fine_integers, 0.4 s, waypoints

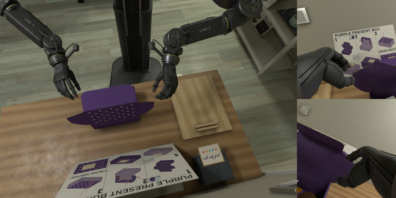R 518 -178 990, 52 46 -72, 78 10 62, 54, tips 13 19 105, 18 85 106, 3 87 105, -11 60 102, -23 63 92. L 534 129 1021, 40 -47 -79, -90 -38 -22, 22, tips 12 -22 104, 18 -56 105, 4 -56 105, -11 -57 102, -23 -59 91. Base. Camera 839 91 1636, -41 1 -91, -2 100 2
51760,-17795,99005,16928,22201,10947,5443,1291,1869,10462,1790,8450,10573,334,8693,10538,-1063,6003,10208,-2333,6317,9210,53413,12920,102086,22993,-16402,9464,2164,1236,-2207,10432,1791,-5635,10540,380,-5626,10478,-1053,-5730,10199,-2291,-5861,9122,0,0,0

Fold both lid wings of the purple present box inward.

57835,-21679,101005,20264,24127,10495,4283,1292,2065,10414,1776,7558,10553,335,7399,10536,-1077,6025,10214,-2356,6174,9145,53371,12937,102110,22925,-16567,9353,2134,1239,-2327,10438,1786,-5542,10537,384,-5537,10473,-1049,-5656,10250,-2300,-5789,9126,-3,-29,-1
